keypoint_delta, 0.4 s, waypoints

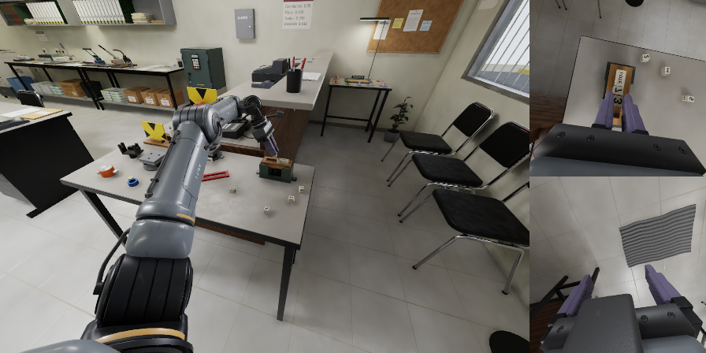R 284 687 26, -1 100 1, -39 1 -92, 94. L 40 412 721, 44 88 -14, -31 0 -95, 19. Base. Head 77 37. Camera 1394, 0 61 80, 100 0 0

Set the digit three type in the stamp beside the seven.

L500510498506501518494501482 B500500500
